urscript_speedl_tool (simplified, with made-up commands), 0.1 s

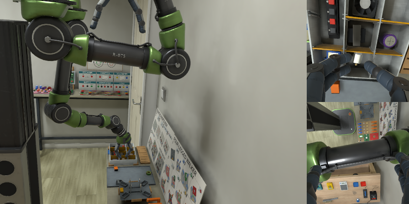R -106 7 772, 0 100 0, 98 0 19, 126, tips 0 -75 146, 12 74 147, -12 74 147. L -126 776 1336, 2 100 1, 98 -2 19, 22, tips 0 20 145, 12 -19 147, -12 -20 146. Base. Camera 1625, 2 30 95, 100 -8 0

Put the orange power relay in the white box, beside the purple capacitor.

right: speedl(in_tool([0.000, 0.000, 0.000, 0.00, 0.00, 0.00]), a=5)
right: rq_move(0)
right: set_thumb([0.000, 0.000, 0.000])
right: set_index([0.000, 0.000, 0.000])
right: set_middle([0.000, 0.000, 0.000])
left: speedl(in_tool([-0.008, -0.004, -0.007, 0.00, 0.00, 0.00]), a=5)
left: rq_move(205)
left: set_thumb([0.000, 0.000, 0.000])
left: set_index([0.000, -0.018, -0.001])
left: set_middle([0.000, 0.000, 0.000])
set_base([0.000, 0.000, 0.00])
